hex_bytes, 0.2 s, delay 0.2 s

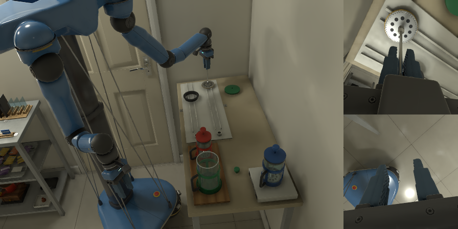R -292 920 687, 19 96 -22, -48 -10 -87, 39. L 108 983 1651, 0 100 0, 44 0 -90, 13. Base. Camera 1136, -8 63 77, 99 12 0

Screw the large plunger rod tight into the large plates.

8008008008008008009508038027FA7FE7FE2BEDB3800800800
